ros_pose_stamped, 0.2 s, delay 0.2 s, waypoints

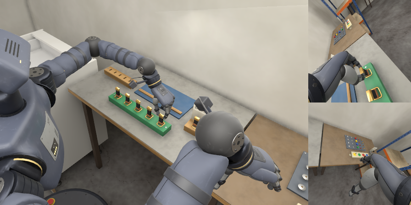R 579 -321 333, 0 0 -100, 100 0 0, 96, tips 15 -12 123, 21 106 124, 4 106 125, -13 107 122, -28 104 102. L 532 155 89, 0 0 -100, -61 79 0, 10, tips 16 -29 124, 15 -63 126, 7 -45 63, -10 -43 56, -22 -42 51. Base. Camera 313 -547 802, 19 73 -66, 97 -22 3
right_pose: {position: {x: 0.5786, y: -0.3207, z: 0.3332}, orientation: {x: 0.707, y: 0.707, z: 0.000, w: 0.000}}
right_gripper: {position: 0.0960}
right_thumb: {thumb_x: 0.0149, thumb_y: -0.0120, thumb_z: 0.1231}
right_index: {index_x: 0.0211, index_y: 0.1057, index_z: 0.1242}
right_middle: {middle_x: 0.0039, middle_y: 0.1063, middle_z: 0.1253}
right_ring: {ring_x: -0.0125, ring_y: 0.1067, ring_z: 0.1216}
right_little: {little_x: -0.0282, little_y: 0.1044, little_z: 0.1022}
left_pose: {position: {x: 0.5316, y: 0.1550, z: 0.0888}, orientation: {x: -0.321, y: 0.947, z: -0.002, w: 0.000}}
left_gripper: {position: 0.0103}
left_thumb: {thumb_x: 0.0157, thumb_y: -0.0286, thumb_z: 0.1243}
left_index: {index_x: 0.0151, index_y: -0.0631, index_z: 0.1255}
left_middle: {middle_x: 0.0069, middle_y: -0.0446, middle_z: 0.0628}
left_ring: {ring_x: -0.0098, ring_y: -0.0427, ring_z: 0.0556}
left_little: {little_x: -0.0217, little_y: -0.0418, little_z: 0.0511}
base: {forward: 0.0000, left: 0.0000, turn_left: 0.000}

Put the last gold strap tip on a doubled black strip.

right_pose: {position: {x: 0.5792, y: -0.3206, z: 0.3331}, orientation: {x: 0.707, y: 0.707, z: 0.000, w: 0.000}}
left_pose: {position: {x: 0.5316, y: 0.1555, z: 0.0866}, orientation: {x: -0.318, y: 0.948, z: -0.002, w: -0.001}}
left_gripper: {position: 0.0133}
left_thumb: {thumb_x: 0.0157, thumb_y: -0.0262, thumb_z: 0.1243}
left_index: {index_x: 0.0152, index_y: -0.0662, index_z: 0.1255}
left_middle: {middle_x: 0.0069, middle_y: -0.0446, middle_z: 0.0627}
left_ring: {ring_x: -0.0099, ring_y: -0.0429, ring_z: 0.0552}
left_little: {little_x: -0.0211, little_y: -0.0410, little_z: 0.0518}
base: {forward: -0.0001, left: 0.0000, turn_left: -0.001}
